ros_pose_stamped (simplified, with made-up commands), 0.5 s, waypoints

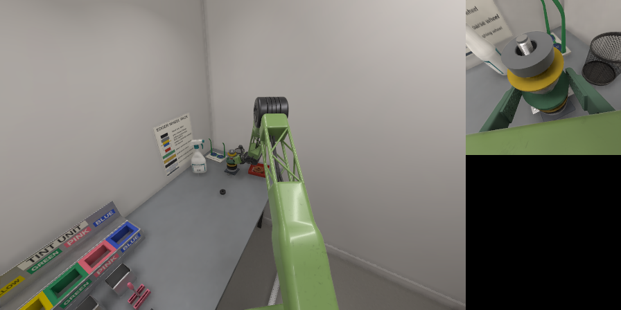R 1080 64 115, 68 54 -50, 62 -78 0, 81. Head -7 33. Camera 28 184 851, 83 -10 -55, -12 -99 0
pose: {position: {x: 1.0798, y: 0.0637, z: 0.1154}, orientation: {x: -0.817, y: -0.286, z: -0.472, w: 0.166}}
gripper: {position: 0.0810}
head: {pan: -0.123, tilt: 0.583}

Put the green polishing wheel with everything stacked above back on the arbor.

pose: {position: {x: 1.0801, y: 0.0643, z: 0.1110}, orientation: {x: -0.818, y: -0.283, z: -0.473, w: 0.161}}
gripper: {position: 0.0982}
